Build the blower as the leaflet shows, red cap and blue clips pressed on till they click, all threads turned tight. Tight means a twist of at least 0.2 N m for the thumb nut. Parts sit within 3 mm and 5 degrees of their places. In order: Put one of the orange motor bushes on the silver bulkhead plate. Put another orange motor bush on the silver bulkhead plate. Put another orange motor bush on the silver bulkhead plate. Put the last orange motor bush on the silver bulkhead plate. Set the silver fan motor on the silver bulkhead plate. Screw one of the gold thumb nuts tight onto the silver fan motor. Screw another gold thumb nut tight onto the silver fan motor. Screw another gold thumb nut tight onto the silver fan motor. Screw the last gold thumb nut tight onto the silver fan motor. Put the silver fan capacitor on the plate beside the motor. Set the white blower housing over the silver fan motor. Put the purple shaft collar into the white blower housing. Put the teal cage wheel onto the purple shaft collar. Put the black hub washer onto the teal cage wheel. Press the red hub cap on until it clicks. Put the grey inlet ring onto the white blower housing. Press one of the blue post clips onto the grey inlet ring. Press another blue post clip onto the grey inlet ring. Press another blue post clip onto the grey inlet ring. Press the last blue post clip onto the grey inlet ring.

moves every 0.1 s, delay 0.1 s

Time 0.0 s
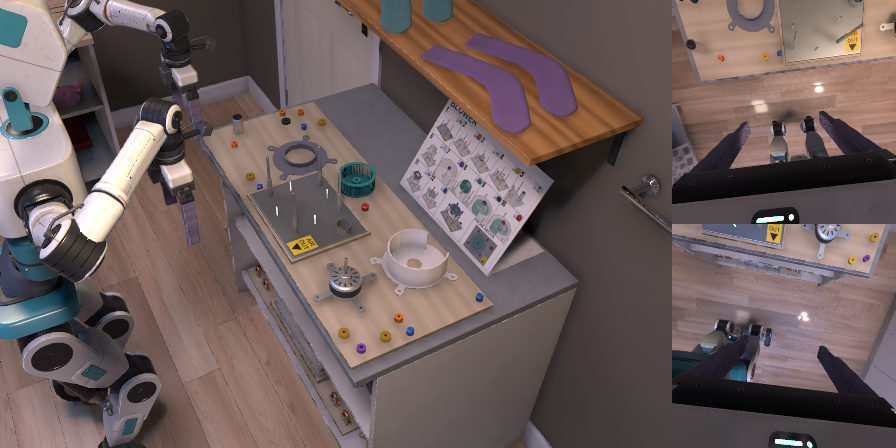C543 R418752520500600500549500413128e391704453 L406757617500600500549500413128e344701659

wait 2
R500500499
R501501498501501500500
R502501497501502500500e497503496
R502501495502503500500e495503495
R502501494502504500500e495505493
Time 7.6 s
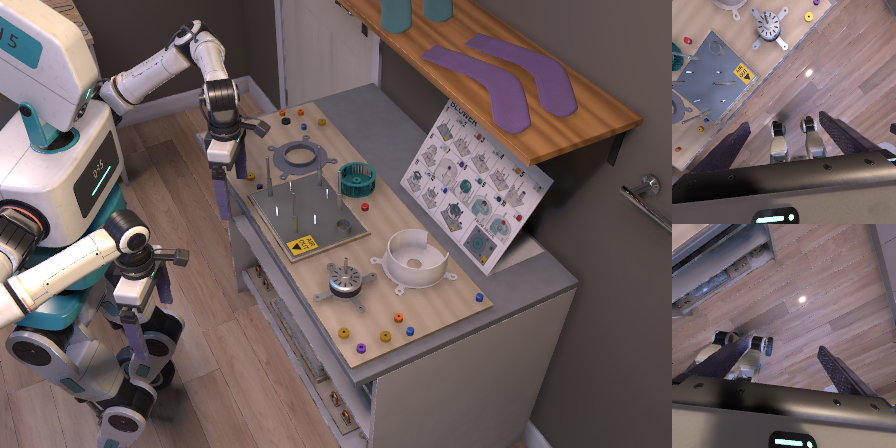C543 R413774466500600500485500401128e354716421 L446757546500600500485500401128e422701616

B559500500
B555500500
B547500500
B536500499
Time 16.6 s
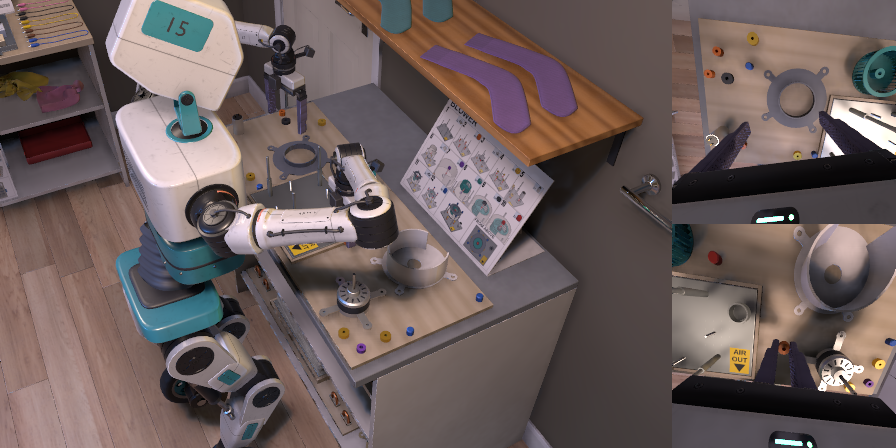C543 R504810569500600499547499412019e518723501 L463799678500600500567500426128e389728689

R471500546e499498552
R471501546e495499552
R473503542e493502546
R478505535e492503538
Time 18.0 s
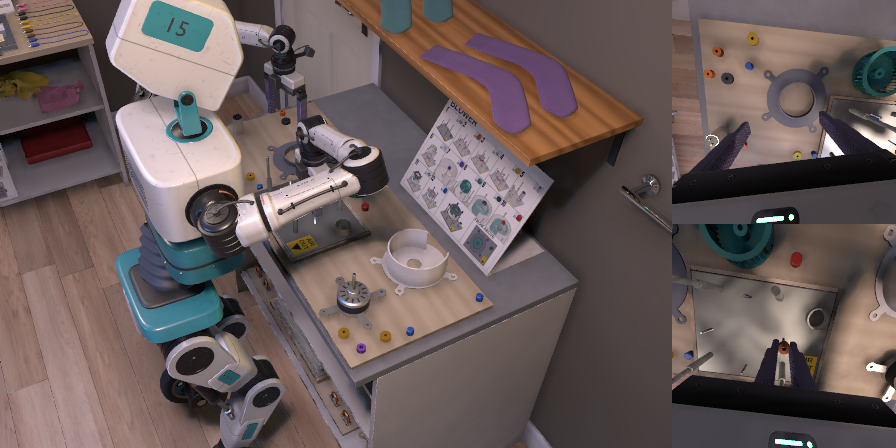C543 R485815598500600500547500412019e515725532 L463799678500600500567500426128e389728689

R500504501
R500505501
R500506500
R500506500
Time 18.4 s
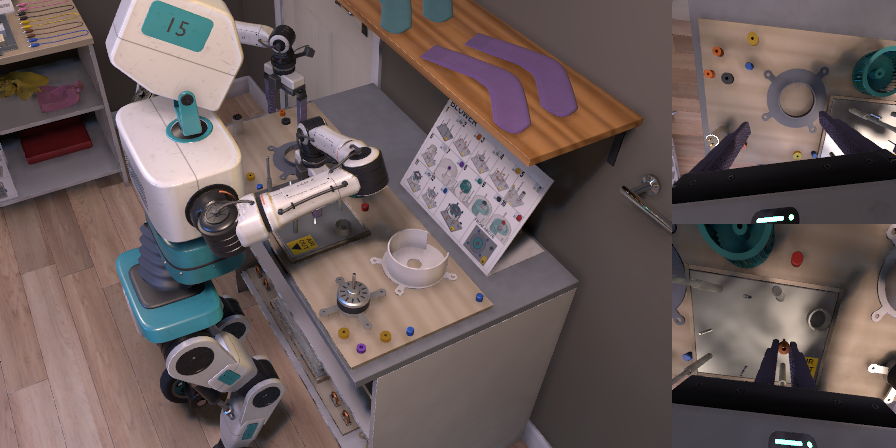C543 R485817598500600500547500412019e515727532 L463799678500600500567500426128e389728689

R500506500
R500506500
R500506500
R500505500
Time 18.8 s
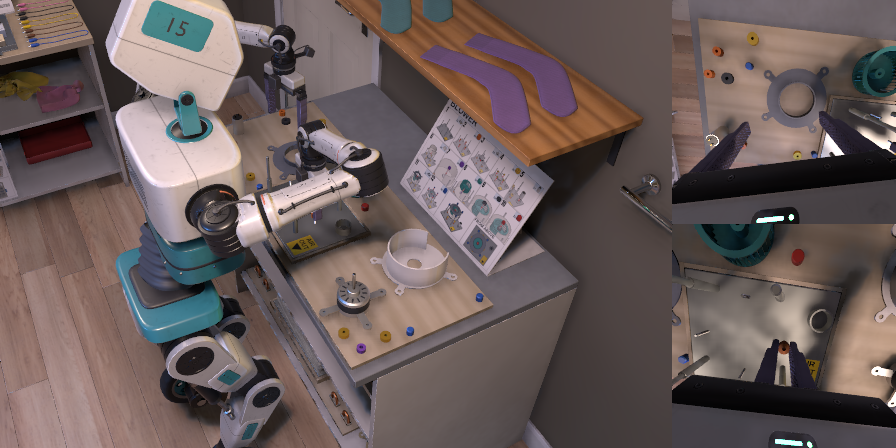C543 R486819598500600500547500412019e515728533 L463799678500600500567500426128e389728689

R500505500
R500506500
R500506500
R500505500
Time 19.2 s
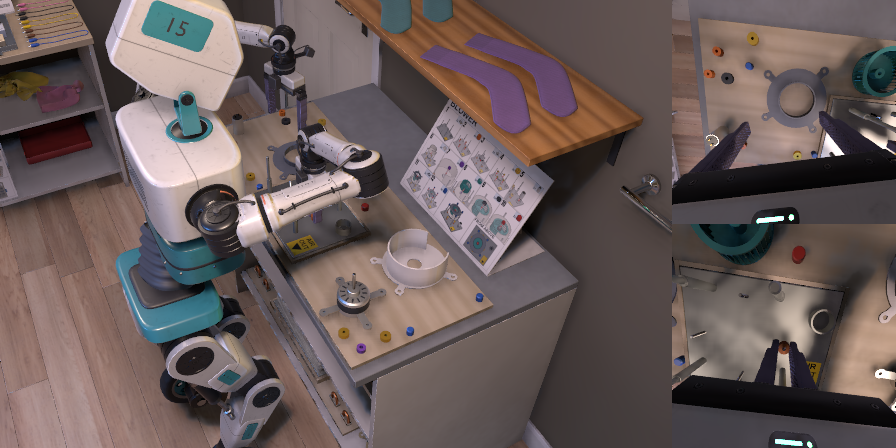C543 R485822598500600500547500412019e515729533 L463799678500600500567500426128e389728689

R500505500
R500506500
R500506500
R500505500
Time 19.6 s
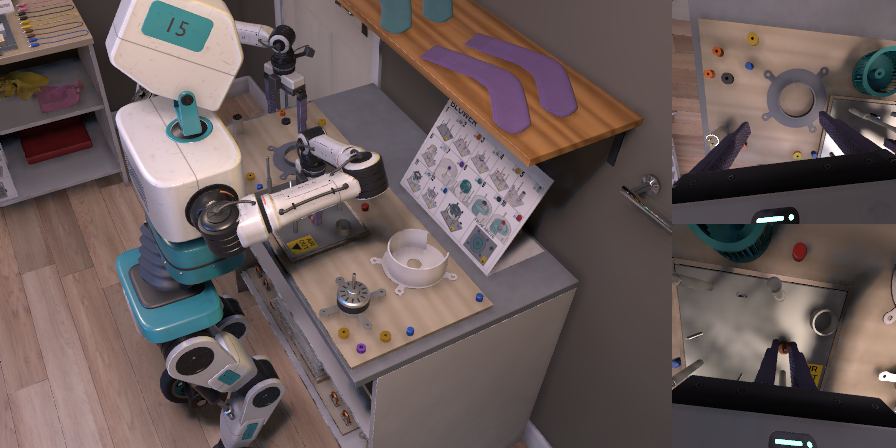C543 R485824598500600500547500412019e515731534 L463799678500600500567500426128e389728689

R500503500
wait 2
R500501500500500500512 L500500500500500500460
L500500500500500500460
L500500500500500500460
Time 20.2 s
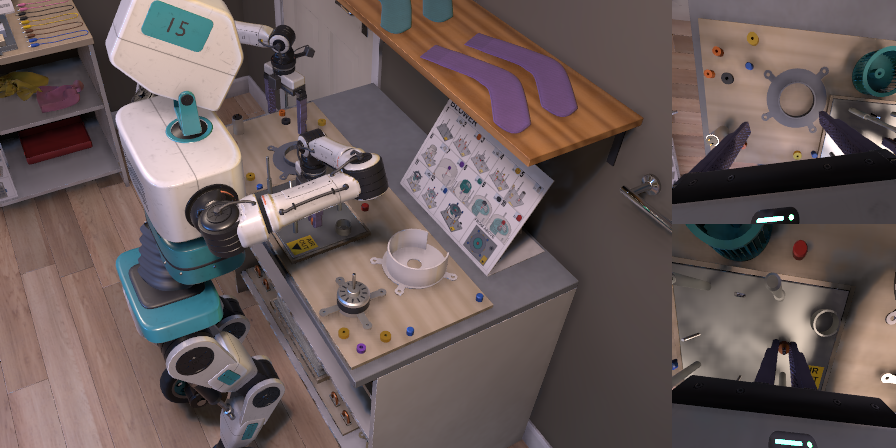C543 R485825598500600500547500412019e515731534 L463799678500600500567500426128e389728689

hold
L500500500500500500460
L500500500500500500460
L500500500500500500466
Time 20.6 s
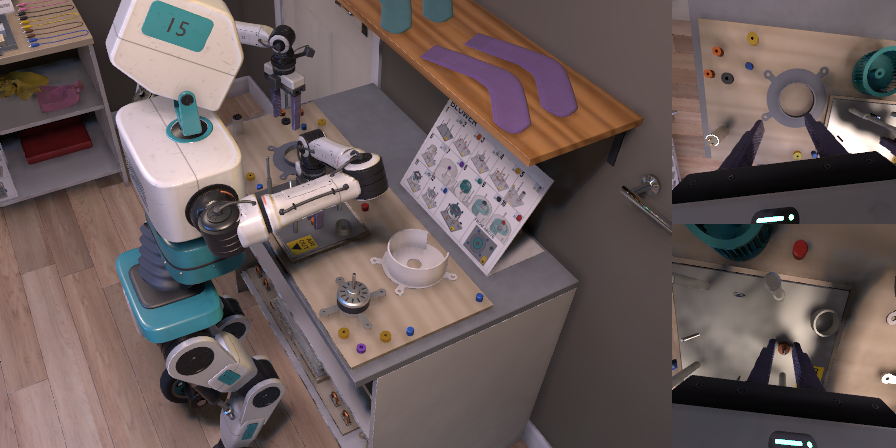C543 R485826598500600500547500412031e515731534 L463799678500600500567500426065e389728689

hold
hold
hold
R500494500 L498496501
R501484500 L493490502500499500500
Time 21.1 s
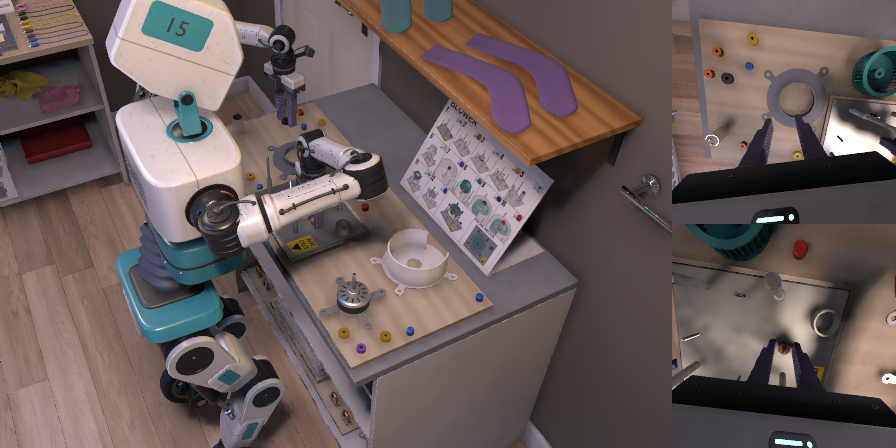C543 R485825598500600500547500412031e515731534 L463799678500600500567500426041e389728689

R502473497 L483491503500497500500
R505464491 L470500506500494500500
R511466480 L461509509500492500500
R519477465500501501500e507486457 L457513510500492500500
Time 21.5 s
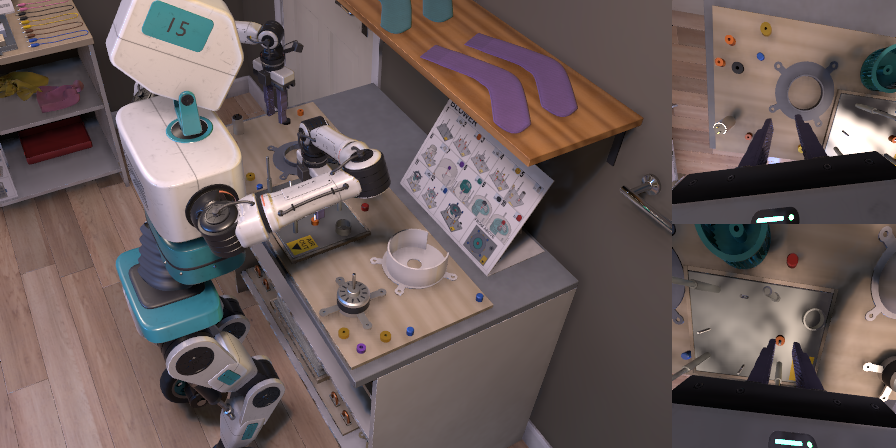C543 R487812595500600500547500412031e515726530 L453797680500600500572500430041e381729689

R524487456499502501500e507490449 L456514510500492501500
R526490453499502500500e504494447 L456515509500492501500
R526490453e500496446 L457519510500492501500
R526490453499501500500 L461524509500492500500
